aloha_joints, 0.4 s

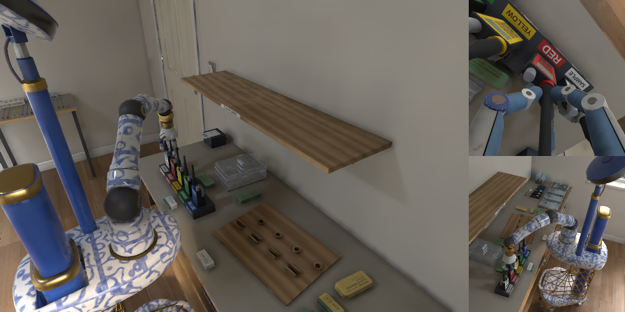R joints -63 49 -14 66 11 66 -53, 389 486 168, 1 0 -100, -22 98 0, 13, tips 0 -15 147, 12 7 146, -12 8 147. Torso joints 526. Base. Camera -4 -787 915, 44 73 -51, 85 -53 -2
[-1.105, 0.862, -0.237, 1.149, 0.191, 1.150, -0.924, 0.09, 0.000, -0.015, 0.147, 0.012, 0.007, 0.146, -0.012, 0.008, 0.147, 0.526, 0.000, 0.000, 0.000]

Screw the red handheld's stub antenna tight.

[-1.210, 0.896, -0.447, 1.146, 0.370, 1.179, -0.072, 0.00, 0.000, -0.004, 0.141, -0.001, 0.000, 0.138, 0.003, -0.002, 0.138, 0.527, 0.000, 0.000, 0.000]
